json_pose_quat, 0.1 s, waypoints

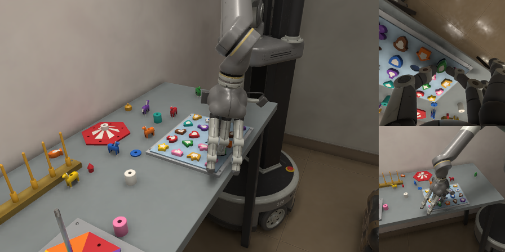R 526 491 844, 11 -6 -99, 48 88 0, 19, tips 0 -24 176, 30 111 167, 0 19 178, -30 111 168. Base. Camera 910 1042 1278, -41 -77 -49, -88 48 -2
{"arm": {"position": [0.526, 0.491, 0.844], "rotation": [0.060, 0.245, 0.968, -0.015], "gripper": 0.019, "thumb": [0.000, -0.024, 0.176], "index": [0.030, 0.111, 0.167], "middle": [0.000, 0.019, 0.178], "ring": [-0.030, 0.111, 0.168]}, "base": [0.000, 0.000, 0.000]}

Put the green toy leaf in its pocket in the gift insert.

{"arm": {"position": [0.526, 0.491, 0.838], "rotation": [0.057, 0.244, 0.968, -0.016], "gripper": 0.005, "thumb": [0.000, -0.021, 0.175], "middle": [0.000, 0.013, 0.176], "ring": [-0.030, 0.111, 0.167]}, "base": [0.000, 0.000, -0.001]}
